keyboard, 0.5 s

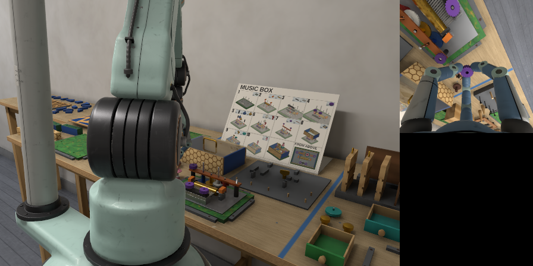R -78 356 897, 0 100 1, -97 -1 23, 19, tips 0 -16 146, 16 9 146, -16 9 146. Base. Camera 466, 0 30 95, 100 -1 0

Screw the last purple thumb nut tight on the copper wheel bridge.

> d104 r17 s49 q33 x15
